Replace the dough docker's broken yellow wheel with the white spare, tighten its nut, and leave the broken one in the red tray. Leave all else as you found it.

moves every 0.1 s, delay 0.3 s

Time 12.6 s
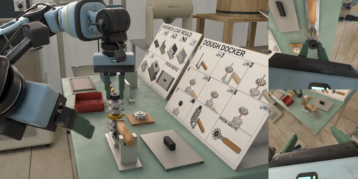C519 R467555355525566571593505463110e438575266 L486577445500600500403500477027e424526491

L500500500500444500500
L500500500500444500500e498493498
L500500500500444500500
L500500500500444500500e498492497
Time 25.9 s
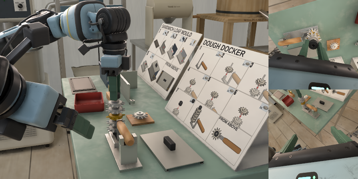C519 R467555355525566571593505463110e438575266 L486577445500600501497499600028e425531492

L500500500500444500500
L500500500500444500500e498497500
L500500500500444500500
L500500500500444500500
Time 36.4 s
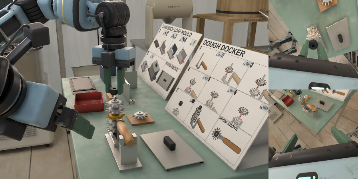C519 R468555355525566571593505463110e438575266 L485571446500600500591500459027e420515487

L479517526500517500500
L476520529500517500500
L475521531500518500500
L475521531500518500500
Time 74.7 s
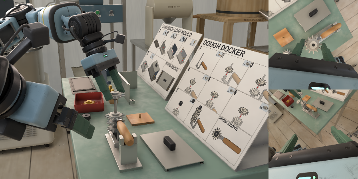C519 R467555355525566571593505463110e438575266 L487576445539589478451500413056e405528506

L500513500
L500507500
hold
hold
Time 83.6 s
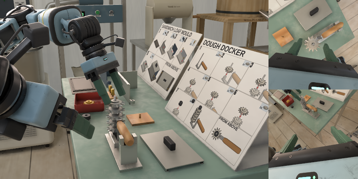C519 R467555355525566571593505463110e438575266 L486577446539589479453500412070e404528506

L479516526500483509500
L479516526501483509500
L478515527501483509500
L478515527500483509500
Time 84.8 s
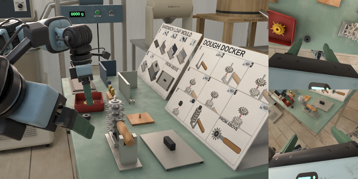C519 R467555355525566571593505463110e438575266 L461593478510599498526496403070e388541516

hold
L500502500500499500500
hold
hold
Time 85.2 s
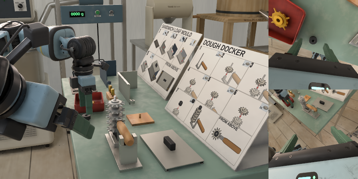C519 R468555355525566571593505463110e438575266 L458602481500600500543500410070e389543516

L501506500500500500479
L502513501500500500477
L501516501
L500515501
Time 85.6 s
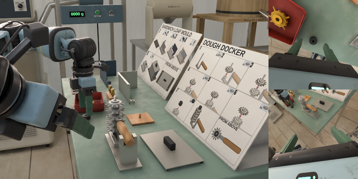C519 R467555355525566571593505463110e438575266 L458602481500600500544500410070e389543516

L500509500
hold
hold
L500500500500500500460
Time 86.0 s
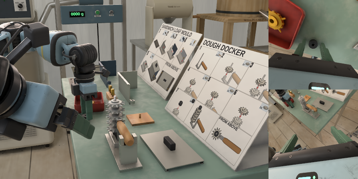C519 R467555355525566571593505463110e438575266 L458609482500600500544500410047e390544516

L500500500500500500460
L500500500500500500461
hold
hold
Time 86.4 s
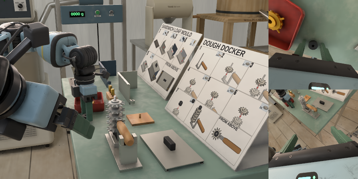C519 R467555355525566571593505463110e438575266 L458609482500600500544500410033e390544516

hold
L500491500
L501480499
L504468494500496500500
L509461489500491500500
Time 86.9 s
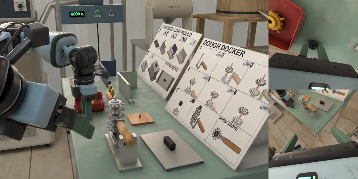C519 R467555355525566571593505463110e438575266 L458609482500600500544500410028e390544516

L514464483500487500500e517479490
L517471478500483501500
L518478476500482501500
L519480476500482500500
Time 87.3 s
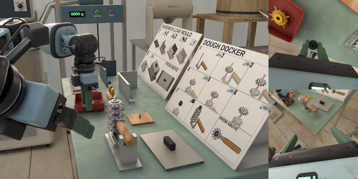C519 R467555355525566571593505463110e438575266 L460597479500600500550500413028e391539514

L519482476500481500500
L519482476500481500500
L519482475500481500500
L519482475500481499500e520484480
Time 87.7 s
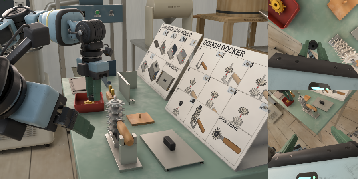C519 R468555355525566571593505463110e438575266 L469585468500600500573500432028e403526506

L519482476500481499500e520486479
L519482476500482500500
L519483476500482500500
L518485477500482500500
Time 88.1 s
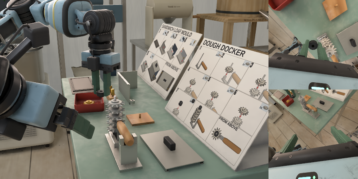C519 R468555355525566571593505463110e438575266 L476578458500600500588500452028e410520499

L513496483500487500500
L507507491500493500500
L503509497
hold
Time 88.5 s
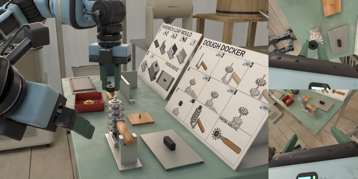C519 R467555355525566571593505463110e438575266 L484570447500600500598500480028e419513486

hold
hold
L500503501
L500506502
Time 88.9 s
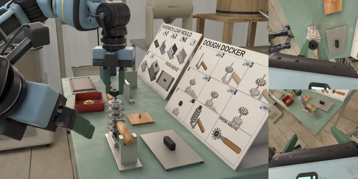C519 R467555355525566571593505463110e438575266 L486573445500600500599500484028e420513486

L500508502
L500509501
hold
hold
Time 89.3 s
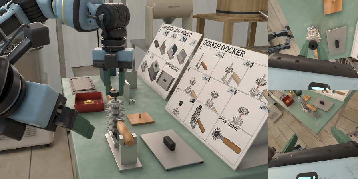C519 R467555355525566571593505463110e438575266 L486574445500600500599500484027e420514486

hold
L500506501
L500501501
L500498500
L500495500
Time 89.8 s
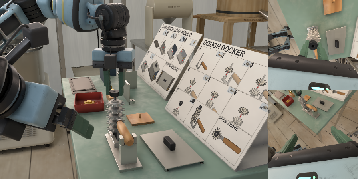C519 R467555355525566571593505463110e438575266 L486574446501600500599499484027e420514486

hold
hold
hold
L500503500
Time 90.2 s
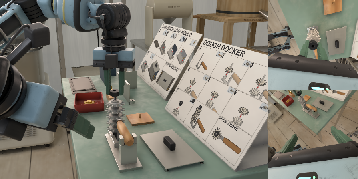C519 R468555355525566571593505463110e438575266 L486573446500600500599500484027e420513486

L500506500e501506504
L500508500e501506504
L500508500
L500508500
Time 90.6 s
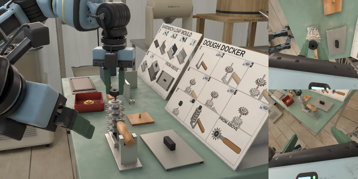C519 R467555355525566571593505463110e438575266 L486574446500600500599500484027e420514486

hold
hold
L500501500
L499496500
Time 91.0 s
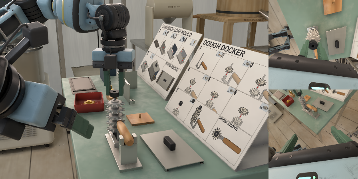C519 R467555355525566571593505463110e438575266 L486575446500600501599500484027e420514486

L500492500
L500491500
L500493500
hold
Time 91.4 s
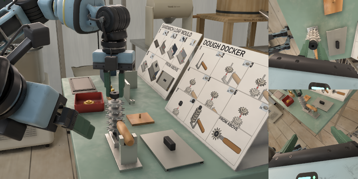C519 R468555355525566571593505463110e438575266 L486575446500600501599500484027e420514486

hold
hold
L499500497
L499502495
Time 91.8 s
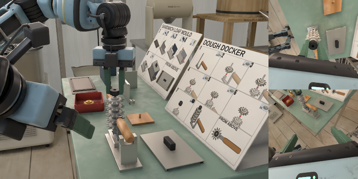C519 R468555355525566571593505463110e438575266 L486573446500600500599500484027e420514486

L499505496
L500506498
L500507500
L500508500
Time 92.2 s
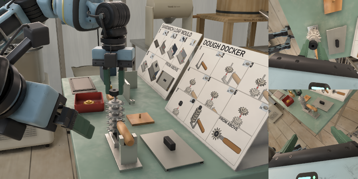C519 R467555355525566571593505463110e438575266 L486574444500600500599500484027e420513486

hold
hold
L500502501
L500497501
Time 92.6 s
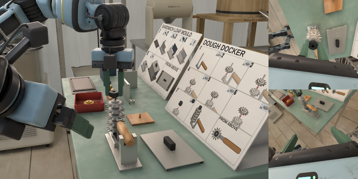C519 R467555355525566571593505463110e438575266 L485574444501600501599499484027e420513486

L500496500
L500497500
L500499500
hold
hold
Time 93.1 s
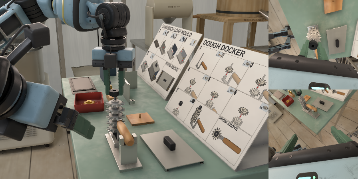C519 R468555355525566571593505463110e438575266 L486573444500600500599500484027e420513485

L501501503
L502501506
hold
hold
hold
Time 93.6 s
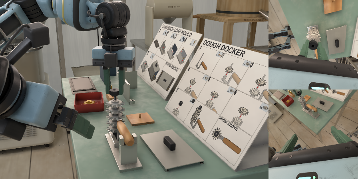C519 R467555355525566571593505463110e438575266 L486573445500600500599500484027e420513485

L500503500
L500505500
L500507500
L500506500
hold
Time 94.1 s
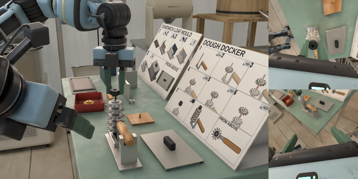C519 R467555355525566571593505463110e438575266 L486574446500600500599500484027e420514486

L500501500
hold
L500501500
L500501500500503500500
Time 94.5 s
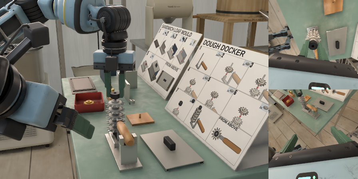C519 R467555355525566571593505463110e438575266 L486576446500600500599500484027e420514486

L500501500500521500500e502507504
L501501500500540500500
L501501500500550500500
L501501500500552500500e503510504
L501501500499552500500
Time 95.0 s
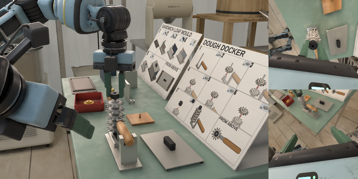C519 R467555355525566571593505463110e438575266 L486576446500600500596500471027e421515487

L500501500499551500500
L500501499500551500500e502509504
L500501499500552500500
L500501499499552500500
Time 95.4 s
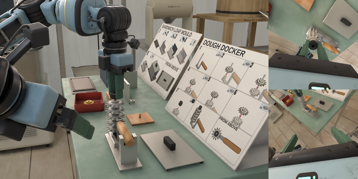C519 R467555355525566571593505463110e438575266 L487576446500600500542500409027e422520488

L500501500499552500500e501508504
L499501500499552500500
L499501500499551500500
L499501499500551500500e502509503
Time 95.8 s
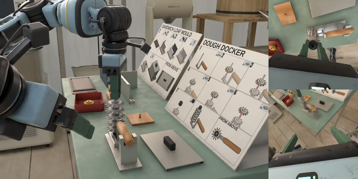C519 R467555355525566571593505463110e438575266 L487576445500600501476500403027e423522489

L499501500500552500500
L499501500500552500500
L499501500500551500500
L499501500500551500500e502507502
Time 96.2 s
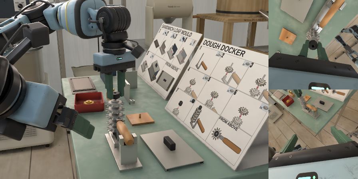C519 R467555355525566571593505463110e438575266 L486576445500600501410501456027e424526491

L500501501500552500500
L500501501500552501500
L499501501500552500500e502508502
L499501501500551500500
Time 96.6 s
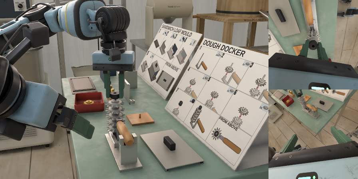C519 R467555355525566571593505463110e438575266 L486576445501600500402500521027e424528491

L500501501500551500500
L500501501500552500500e502506501
L500501501500551500500
L500501501500544500500
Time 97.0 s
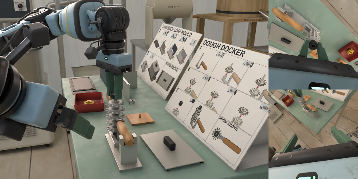C519 R467555355525566571593505463110e438575266 L485576445500600500445500583027e425530492

L500501501500536500500
L501501501500524500500
L501501500500515500514e502504500
L500501500500507500512
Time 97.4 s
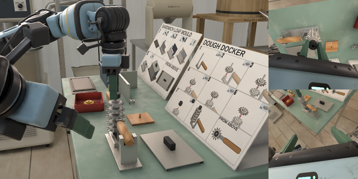C519 R467555355525566571593505463110e438575266 L485576445500600500514500599027e425532493

L500501500
hold
L500499500500496500500
L500500500500477500500
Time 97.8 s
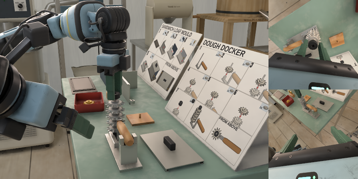C519 R467555355525566571593505463110e438575266 L485576446500600500539500592039e425533493

L500500500501456500500e499496499
L500500499501447500500
L500500499500445500500
L501500500500444500500e499496499
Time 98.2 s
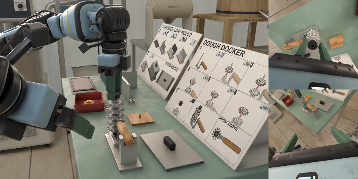C519 R467555355525566571593505463110e438575266 L485576446500600500517500599039e425532493

L500500500500444500500
L500500500500445500500
L500499500500445500500e499495499
L500500500500444500500
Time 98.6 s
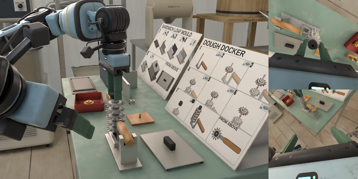C519 R467555355525566571593505463110e438575266 L486576445500600500448500585039e425530492

L500501500500444500500
L500501500500445500500e498495499
L500500500500445500500
L500500500500444500500e499495498
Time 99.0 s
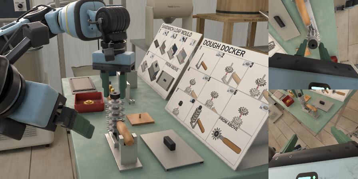C519 R467555355525566571593505463110e438575266 L486576446500600500400500508039e424527492

L500500499500444500500
L501500500500445500500
L500499500500445500500e499494498
L500500500500444500500
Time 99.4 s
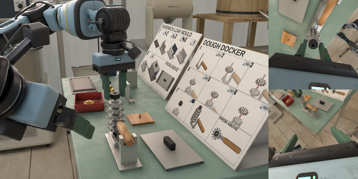C519 R467555355525566571593505463110e438575266 L486577445500600500426500432039e423525491

L500501500500444501500
L500500500500445501500e499493496
L500500500500445500500
L500501500501444500500
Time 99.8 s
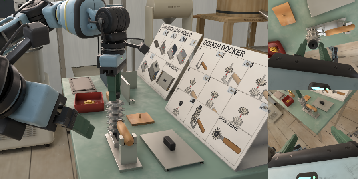C519 R467555355525566571593505463110e438575266 L486576445500600500490500400039e422522490

L500499499501445500500e499491495
L500500500500445500500
L500501500500444500500
L500500500500444501500e499491494
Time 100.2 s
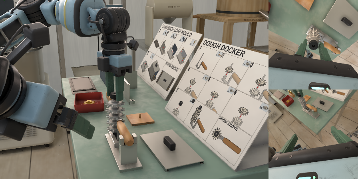C519 R467555355525566571593505463110e438575266 L486577445500600500574500433039e421517488

L500499499500445501500
L501500500500445500500
L501500500500448500500e498490493
L500500500500468500500
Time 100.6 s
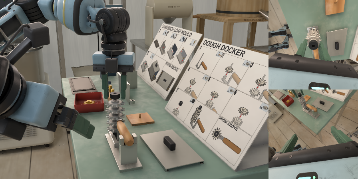C519 R467555355525566571593505463110e438575266 L486577445500600500600500499039e421514486

L500500500500488500500
hold
hold
L500500500500501500461
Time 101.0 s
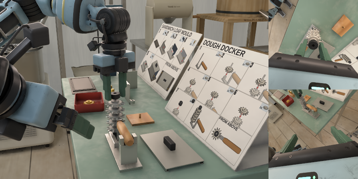C519 R467555355525566571593505463110e438575266 L486577445500600500578500563039e420510484

hold
hold
hold
L500500500500504500500
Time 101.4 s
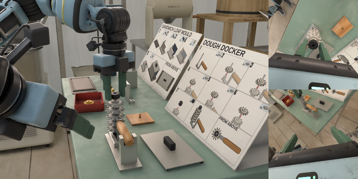C519 R467555355525566571593505463110e438575266 L486577445500600500577500564038e420510484

L500500500500523500500
L500500500500544500500
L500500500500554500500e503513508
L500500500500555500500
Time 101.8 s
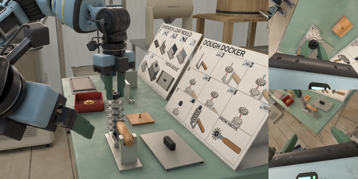C519 R467555355525566571593505463110e438575266 L486577445500600500581500559029e420511484

L500500501500556500500
L500500500500556499500e502511507
L500500500499556499500
L500500500499556500500
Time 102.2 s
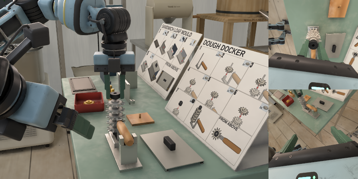C519 R468555355525566571593505463110e438575266 L486577445500600500600500494029e421515486

L500500500500556500500e501509505
L500500500499556499500
L500500500499555499500
L500500500499555500500e502509504
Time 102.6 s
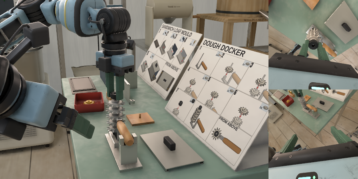C519 R467555355525566571593505463110e438575266 L486577445500600500563500422029e422519488

L501500499499556500500
L501500500499556500500
L500500500499556499500e501509504
L499500500499556499500
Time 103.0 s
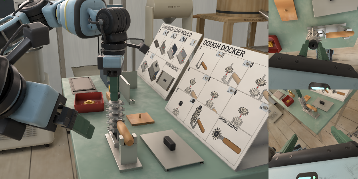C519 R467555355525566571593505463110e438575266 L486577445500600501485501401029e423522490

L500500500499556500500
L500500499499556500500e503508502
L500500499500556500500
L500500500500556500500
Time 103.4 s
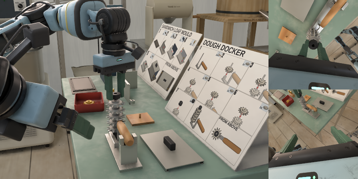C519 R468555355525566571593505463110e438575266 L486577445501600500416501445029e423526491

L500500500500556500500e502509502
L500500500500556500500
L499500500500556500500
L499500500500556500500
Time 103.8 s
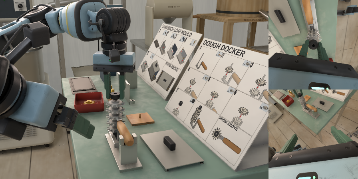C519 R467555355525566571593505463110e438575266 L486577445500600500406500535029e425529492

L500500500500556500500e502507501
L500500500500554500500
L500500500500546500500
L500500500500537500500
